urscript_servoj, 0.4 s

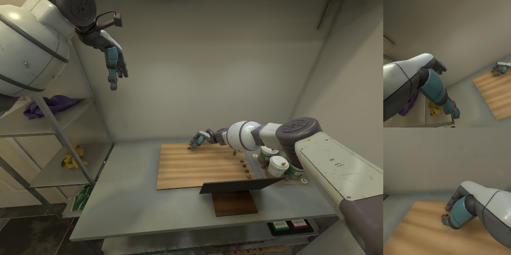R joints 88 25 -122 50 9 18 149, 903 -103 44, -4 73 -68, 100 -2 -9, 8, tips 21 38 153, 23 78 155, 9 55 93. L joints 90 39 -47 100 56 -103 43, 743 196 561, 0 0 -100, -100 0 0, 119, tips 22 14 152, 30 -130 154, 6 -130 154. Torso joints 552. Base. Camera 138 -10 748, 81 -10 -58, -12 -99 0
servoj([1.5276, 0.4364, -2.1319, 0.8697, 0.1523, 0.3128, 2.6008]) # right
rq_move(238) # right
set_thumb([0.021, 0.038, 0.153]) # right
set_index([0.023, 0.078, 0.155]) # right
set_middle([0.009, 0.055, 0.093]) # right
servoj([1.5729, 0.6792, -0.8124, 1.7455, 0.9765, -1.7993, 0.7489]) # left
rq_move(0) # left
set_thumb([0.022, 0.014, 0.152]) # left
set_index([0.030, -0.130, 0.154]) # left
set_middle([0.006, -0.130, 0.154]) # left
set_torso([0.552])
set_base([0.000, 0.000, 0.0000])

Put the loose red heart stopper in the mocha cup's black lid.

servoj([1.5053, 0.4229, -2.1265, 0.8421, 0.1586, 0.3142, 2.6003]) # right
set_index([0.024, 0.079, 0.154]) # right
